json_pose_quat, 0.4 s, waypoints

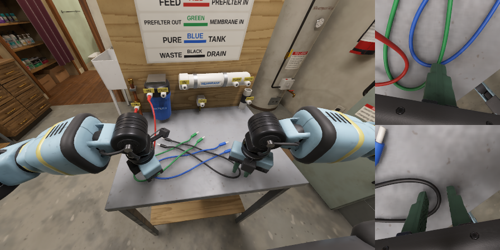R 404 -224 16, 1 -1 -100, -53 -85 0, 28. L 424 82 33, 4 -4 -100, -85 -52 -1, 0. Base. Head -7 43. Camera 214 -9 442, 73 -9 -68, -12 -99 0
{"right": {"position": [0.404, -0.224, 0.016], "rotation": [0.003, 0.961, -0.277, 0.004], "gripper": 0.028}, "left": {"position": [0.424, 0.082, 0.033], "rotation": [0.010, 0.872, -0.489, 0.028], "gripper": 0.000}, "base": [0.000, 0.000, 0.000], "head": [-0.119, 0.752]}

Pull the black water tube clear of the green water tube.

{"right": {"position": [0.404, -0.224, 0.011], "rotation": [0.003, 0.961, -0.276, 0.007]}, "left": {"position": [0.423, 0.085, 0.019], "rotation": [0.010, 0.871, -0.490, 0.027]}, "head": [-0.117, 0.752]}
